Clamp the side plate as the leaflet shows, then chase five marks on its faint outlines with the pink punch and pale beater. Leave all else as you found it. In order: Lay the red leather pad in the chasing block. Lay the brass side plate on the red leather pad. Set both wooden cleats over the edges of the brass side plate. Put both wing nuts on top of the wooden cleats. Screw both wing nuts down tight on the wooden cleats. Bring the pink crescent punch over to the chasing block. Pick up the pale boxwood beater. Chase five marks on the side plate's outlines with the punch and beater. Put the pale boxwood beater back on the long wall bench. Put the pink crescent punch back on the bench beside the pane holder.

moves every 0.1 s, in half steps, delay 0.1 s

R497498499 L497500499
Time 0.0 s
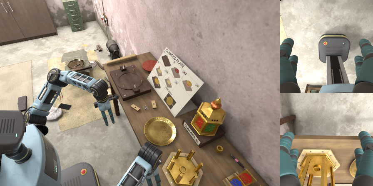C548 R510693306500600500456500590112t519434631i519566631m481566631r481434631e460652250 L452692386500600500544500410112t519566631i519434631m481434631r481566631e384651420

R497496499 L498496501
R497488499e502490504 L498488501e502490499
R498474501e502476504 L498474501e502476499
R498460501e502460504 L497460499e502460499
R498446501e502450504 L497446499e502450499
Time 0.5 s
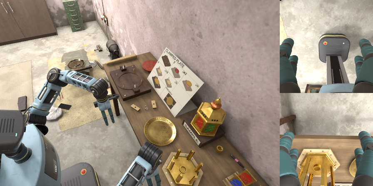C548 R510691306500600500456500590112t519434631i519566631m481566631r481434631e460651250 L452690386500600500544500410112t519566631i519434631m481434631r481566631e384650420

R497434499e501442506 L497434499e503442496
R497432499e501442506 L497432499e503442496
R497436499e500444504 L497436499e504444498
R498440501e502444504 L498440501e502446499
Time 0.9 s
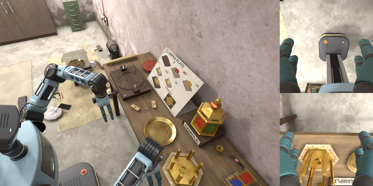C548 R510682306500600500456500590112t519434631i519566631m481566631r481434631e460642250 L452681386500600500544500410112t519566631i519434631m481434631r481566631e384641420

R498442501e502444504 L498442501e502444499
R498440501e502444504 L498442501e502444499
R497444499e501444502 L497444499e502444499
R497442499e501444502 L497444499e502444499
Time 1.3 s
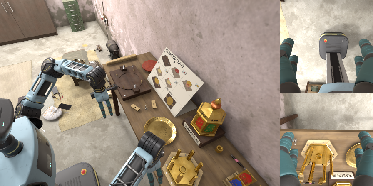C548 R510672306500600500456500590112t519434631i519566631m481566631r481434631e460633250 L452671386500600500544500410112t519566631i519434631m481434631r481566631e384632420

R497442499e501444502 L497444499e502444499
R497442499e502444504 L497442499e502444499
R496442500e502444504 L498442501e502446499
R496444500e502446504 L498444501e503446501
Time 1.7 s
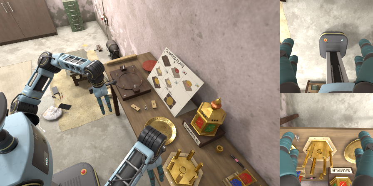C548 R510663306500600500456500590112t519434631i519566631m481566631r481434631e460624250 L452662386500600500544500410112t519566631i519434631m481434631r481566631e384623420

R496444502e502444504 L498444501e503446501
R498444501e502444504 L497444499e503444501
R498440501e502442504 L497440499e502442499
R497442499e502442504 L496442500e502442499
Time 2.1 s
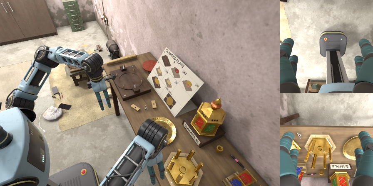C548 R510654306500600500456500590112t519434631i519566631m481566631r481434631e460615250 L452653386500600500544500410112t519566631i519434631m481434631r481566631e385614420

R497450499e503446501 L496450500e501446502
R497464499e502456499 L496464500e502456504
R497478499
L498490501
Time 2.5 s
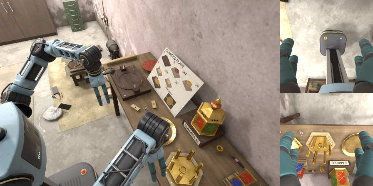C548 R510646306500600500456500590112t519434631i519566631m481566631r481434631e460607250 L451645386500600500544500410112t519566631i519434631m481434631r481566631e384605420

hold
hold
hold
hold
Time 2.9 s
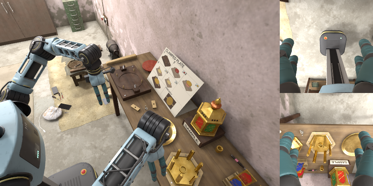C548 R510645306500600500456500590112t519434631i519566631m481566631r481434631e460605250 L452644386500600500544500410112t519566631i519434631m481434631r481566631e384604420

B502502500
B507507500
B512513500
B518518499
B523523499
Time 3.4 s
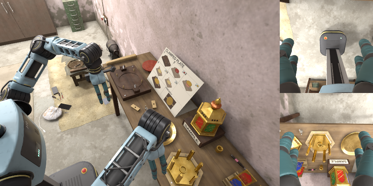C548 R511645308500600500456500590112t519434631i519566631m481566631r481434631e461605253 L453644389500600500544500410112t519566631i519434631m481434631r481566631e386604424

B528528500
B531532500
B535536499
B539540499
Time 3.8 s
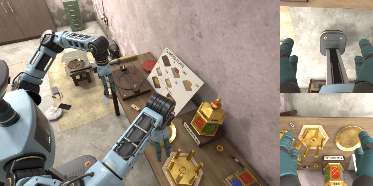C548 R516645324500600500456500590112t519434631i519566631m481566631r481434631e466605269 L458644405500600500544500410112t519566631i519434631m481434631r481566631e391604439

B543544499
B546546499
B548549499
B550551499
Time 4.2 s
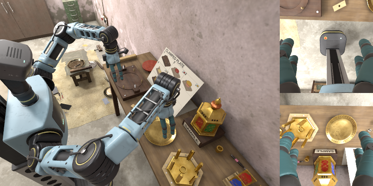C548 R524645348500600500456500590112t519434631i519566631m481566631r481434631e474605292 L466644429500600500544500410112t519566631i519434631m481434631r481566631e399604463

B551552499
B551552499
B551552499
B551552499
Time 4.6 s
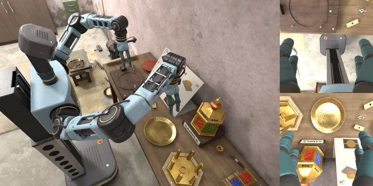C548 R534645377500600500457500590112t519434631i519566631m481566631r481434631e484605321 L476644458500600500543500410112t519566631i519434631m481434631r481566631e409604492

B550551499
B548549499
B546546499
B544544499
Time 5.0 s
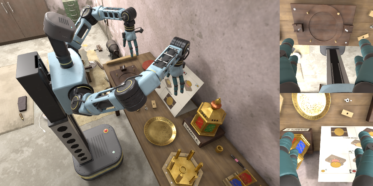C548 R544645406500600500457500590112t519434631i519566631m481566631r481434631e493605350 L487644487500600500543500410112t519566631i519434631m481434631r481566631e420604521

B540541499
B537538499
B533533499
B528529499
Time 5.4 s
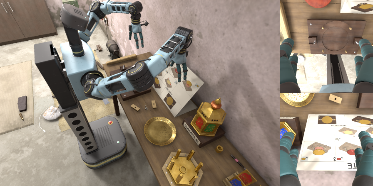C548 R552645429500600500457500590112t519434631i519566631m481566631r481434631e501605373 L495644510500600500543500410112t519566631i519434631m481434631r481566631e428604545

B523524500
B519519500
B514513500
B508508499
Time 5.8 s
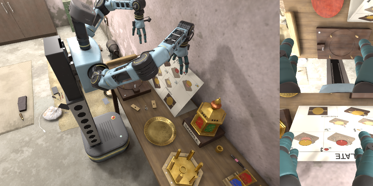C548 R557645443500600500457500590112t519434631i519566631m481566631r481434631e506605387 L500644524500600500543500410112t519566631i519434631m481434631r481566631e433604559

hold
hold
hold
hold
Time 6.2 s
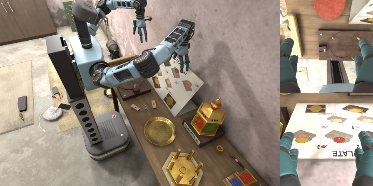C548 R558645445500600500457500590112t519434631i519566631m481566631r481434631e507605389 L501644526500600500543500410112t519566631i519434631m481434631r481566631e434604561

hold
hold
hold
hold
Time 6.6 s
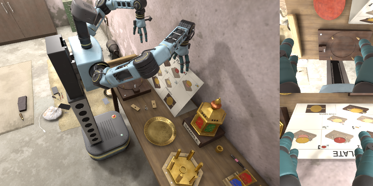C548 R558645445500600500457500590112t519434631i519566631m481566631r481434631e507605390 L501644526500600500543500410112t519566631i519434631m481434631r481566631e434604561

hold
hold
hold
R480498548503500501500t500505500i500495500m500495500r500505500 L510544524500466500500t500493500i500507500m500507500r500493500
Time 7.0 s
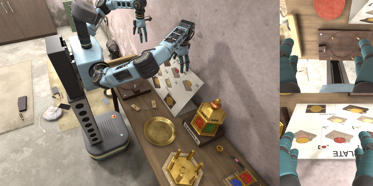C548 R558645445500600500457500590112t519434631i519566631m481566631r481434631e507605389 L501644526500600500543500410112t519566631i519434631m481434631r481566631e434604561

R464498597 L520586548500430500500t500488500i500512500m500512500r500488500
R449498638505500502500t500505500e510486587 L528624569500402500500t500488500i500512500m500512500r500488500
R444500656505500502500t500504500i500496500m500496500r500504500e506486600 L531638579500392500500t500489500i500511500m500511500r500489500
R443500659506500504500t500509502i500487503m500487503r500513503e501488609 L531642579500388500500t500489500i500511500m500511500r500489500
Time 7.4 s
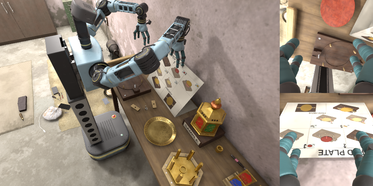C548 R553645459499600501458498591105t519440631i519561631m481561631r481439631e508604396 L505657533499600500572500430093t519554631i519445631m481445631r481555631e434607564

R442498655508500503500t500502500i500498500m500498500r500502500e500496614 L532640576501388497500t500489500i500511500m500511500r500489500
R442498655508502503500t500512501i500482502m500482502r500518502e492502623 L533640575501386497500t500491500i500511500m500511500r500489500
R440500656508502503500t500497499i500504499m500504499r500496499e486510628 L533642575502386499500t500492500i500513500m500513500r500487500
R441500658508500503500i500505498m500505498r500495498e477518637 L534642577502386499500t500497500i500503500m500503500r500497500
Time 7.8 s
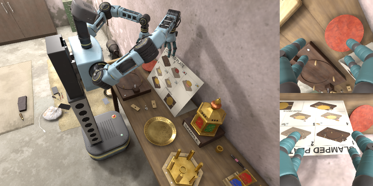C548 R544645484498600504458495591086t519448632i519550633m481550633r481450633e508602414 L510680545499600499599501485069t519542631i519457631m481457631r481543631e436614567

R442500657508500503500e467530644 L531636574502392499500t500490499i500514499m500514499r500486499
R443502654508500503500e454544653 L523598554504422498500t500501500i500498500m500498500r500501500
R444508647e434566666
R449528626507500501500e433574646 L503520510i500494500m500494500r500506500
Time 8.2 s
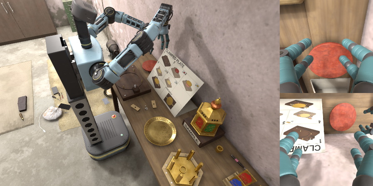C548 R536645509496600507458492591100t519442631i519558631m481558631r481442631e503606436 L515699556499600499593501537056t519537631i519465631m481465631r481535631e441623567

R458552599507500501500 L498504501501494497500
R473582563
R485606532
R494624510
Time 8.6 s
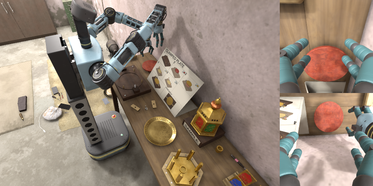C548 R530654525495599510459489590100t519442631i519558631m481558631r481442631e494616455 L515701557500600500591500541064t519540631i519460631m481460631r481540631e442624567

R496636500504500500500e548522462
R496642496e541530470
R496646496e533542481
R497648495e526554494
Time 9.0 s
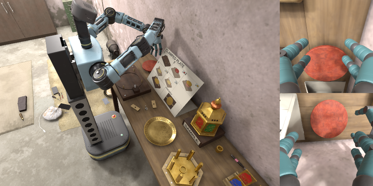C548 R529676526495599511458488590100t519442631i519558631m481558631r481442631e501620450 L515701557500600500591500541064t519540631i519460631m481460631r481540631e442624567

R498646496e519564502
R498610496e511552504
R497564495e506532504
R497526495
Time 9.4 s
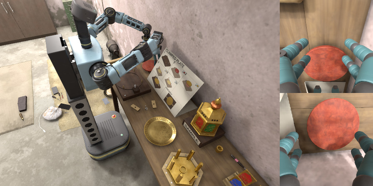C548 R529697526495599511458488590100t519442631i519558631m481558631r481442631e505628449 L515701557500600500591500541064t519540631i519460631m481460631r481540631e442624567

hold
hold
hold
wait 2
R498496496
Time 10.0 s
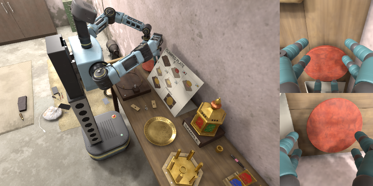C548 R529699526495599511458488590100t519442631i519558631m481558631r481442631e505630449 L515701557500600500591500541064t519540631i519460631m481460631r481540631e442624567

R497496495 L497496495
R497496495
hold
hold
hold
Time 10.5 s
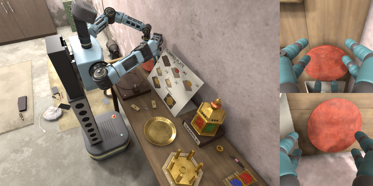C548 R529699526495599511458488590100t519442631i519558631m481558631r481442631e505629449 L515701557500600500591500541064t519540631i519460631m481460631r481540631e442623567

R498524496501502502500 L499524498
R499548498 L500548500
R499562498 L500562500
R499562498 L499562498
R496556497502500499500 L499556498
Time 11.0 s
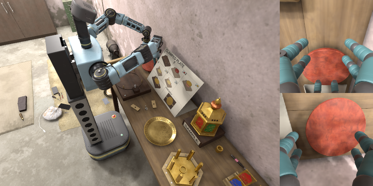C548 R529704526494599512459487590100t519442631i519558631m481558631r481442631e506633449 L515706557500600500591500541064t519540631i519460631m481460631r481540631e443626567

R496550497 L498550496e513534498
R495536503 L500536491e511534499
R493520508 L502518486
R491506513 L504506482
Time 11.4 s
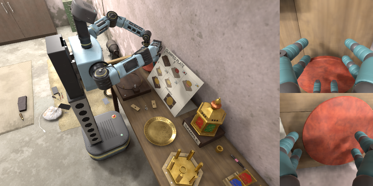C548 R529713526494599512459486590100t519442631i519558631m481558631r481442631e506637450 L515715557500600500591500541064t519540631i519460631m481460631r481540631e444631567

R489498514 L504498482
R492490511 L504490485
R494480505 L504480489
R495462503r500504501 L502460490500500500500
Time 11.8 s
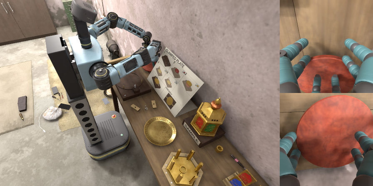C548 R528714529495599512459487590104t519439630i519558631m481558631r481439630e504639452 L516716555500600500591500542064t519540631i519460631m481460631r481540631e445632566

R494446501t500506501r500506502 L500446491
R494452501t500507502i500494501m500494501r500510503 L500452491
Rt500512503i500486502m500486502r500518504 L499468494
R496486500t500516503i500480502m500480502r500524504 Lr500499500
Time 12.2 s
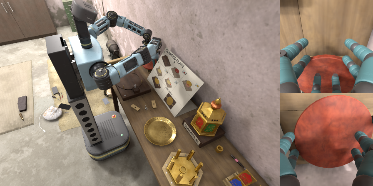C548 R528707529495599512459487590105t519437630i519558631m481558631r481437630e504636452 L516709555500600500591500542064t519540631i519460631m481460631r481541631e444629567

Rt500514503i500487502m500487502r500520504
Rt500509503i500497501m500497501r500513503
Rt500505502i500506500m500506500r500508502 Lr500498500
R487492500t500502501i500509499m500509499r500505501 L497492486m500500499r500498499
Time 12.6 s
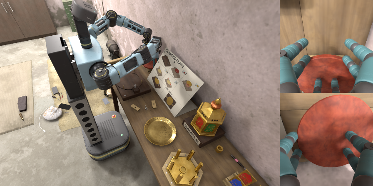C548 R528706529495599512459487591084t519442631i519542633m481542633r481442631e504635451 L516708555499600500591500542064t519540631i519460631m481460631r481541631e444629567

R465478484i500509499m500509499r500504501 L474478471
R437462464t500503501i500507499m500507499 L445460454r500498499
R416448448t500506502i500502500m500502500r500508502 L422446439
R402440440t500510502i500495500m500495500r500514503e521418431 L409440431m500501500r500498500
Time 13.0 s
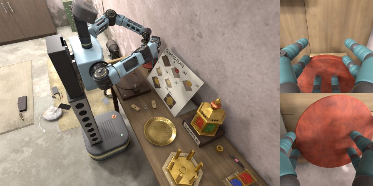C548 R525704527495599512459487591098t519438631i519551633m481551633r481438630e506631448 L513706553500600501591500542064t519540631i519460631m481459631r481540631e441627568

R401438438t500515503i500486501m500486501r500522504e511420436 L406438429
R400440436t500521503i500478500m500478500r500531503e502424441 L406440429
R401442438t500517503i500486501m500486501r500525503e496432444 L407442426e447462511
R400446436t500511502i500499500m500499500r500517502e493438445 L408448423e452464506
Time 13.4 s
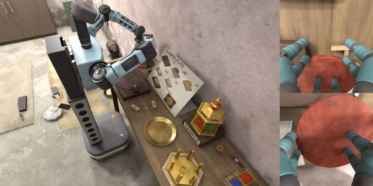C548 R511695517496599512459487591084t519441631i519541633m481541633r481441631e509618437 L499697543500600501591499542064t519540631i519460631m481459631r481541631e431620572

R400454434t500506501i500510500m500510500r500511502e492444448 L409456418
R401464429t500504501i500513499m500513499r500508501e492450448 L409464414m500502501r500497501
R403476423t500503501i500512499m500512499r500507501e490456449 L411476408
R405486418t500504501i500510499m500510499r500507502e489460447 L412484406
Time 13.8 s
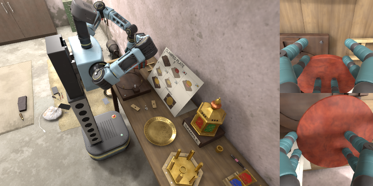C548 R496688506496599512459487590086t519440631i519542633m481542633r481440631e508608427 L484690532500600501591499542064t519540631i519460631m481459631r481541631e423615574

R408492414t500504501i500508499m500508499r500507502e487464448 L411492404
R411498413i500506499m500506499r500507502e486466451 L416498404m500503500r500497500
R427512418e490476458 L433512411
R452530428t499508502i500498500m500498500r500512503e496490466 L456530421
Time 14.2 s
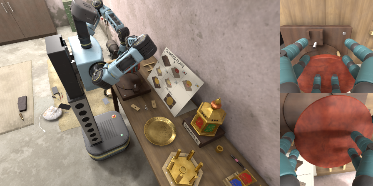C548 R482686492495599512459487590100t519437630i519552632m481552632r481437630e506601419 L470688518500600501591499542064t519540631i519460631m481459631r481540632e422611572

R494558443t499510503i500494501m500494501r500515504e511510477 L496558435
R525576456t500511503r500516504e521524487 L528576448
R529564474t500509503i500496501m500496501r500514503e520524495 L534564465
R518538487t500507502i500501500m500501500r500511502e512516501 Lm500503499r500497499
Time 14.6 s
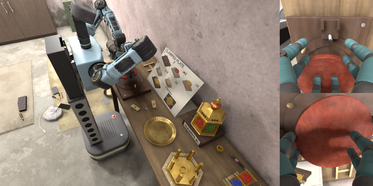C548 R479694482495599512459487590095t519438630i519549633m481549633r481438630e506601414 L467696508499600501591500542064t519540631i519460631m481459631r481540632e432610567

Rt500505502i500504500m500504500r500509502e504506500 Lm500504499
R496502502i500504499m500504499r500509502
Rt500507502i500501500m500501500r500511503 L499500494
Rt500511502i500494500m500494500r500516503 Lr500496500
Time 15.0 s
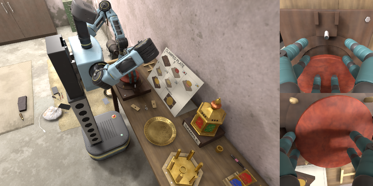C548 R481699480494599512459487590097t519437631i519551633m481551633r481438630e508603414 L470701506499600501591500542064t519540631i519460631m481460631r481541631e437611565

Rt500516503i500485501m500485501r500524504
R498504505t500517503i500484501m500484501r500527504 L503504496
R496510506t500513502i500493500m500493500r500520503 L503510496
R496520509t500508502i500503500m500503500r500514502 L502520495r500495500
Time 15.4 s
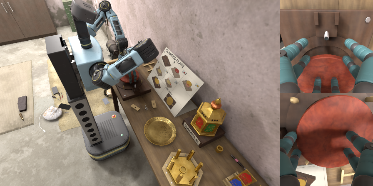C548 R482699479495599511459487591083t519441631i519540633m481540633r481441631e508603414 L470701506499600501591500542064t519540631i519460631m481460631r481541631e437612565

R496530509t500504501i500510499m500510499r500509501 L504528494m500504500
R496536506t500503501i500511499m500511499r500507501 L503534492
R496536506t500503501i500510499m500510499r500507502 L503536492
R496530504i500508499m500508499r500507502 L501532493r500495500
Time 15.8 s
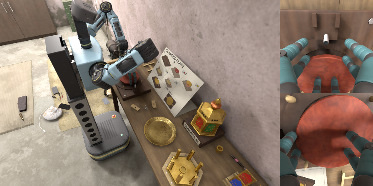C548 R482704480495599511459487591090t519439631i519545633m481545633r481439630e509604416 L470705506499600501591500542064t519540631i519460631m481460631r481541631e438613565

R495522503t500503501i500504500m500504500r500505502 L500524496
R497514499t500502500i500498500m500498500r500503500 L499512498
R499506494t500501500r500501500e500498500 L496504504m500504501
R504502489t500498500i500499500m500499500r500499500e498496492 L493500508r500495500
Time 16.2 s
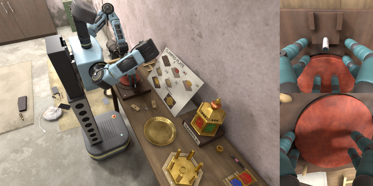C548 R482708480494599512459487590099t519437630i519551632m481551632r481437630e509606419 L470710506500600500591500542064t519540631i519460631m481460631r481540631e441615564

R504498487t500496501i500503501m500503501r500496501 L492500511
Rt500497501i500506501m500506501r500497501 Lm500501500r500499500
R501498493t500502501i500510500m500510500r500500501 Lm500498500r500503500
Ri500509499m500509499 L499500503
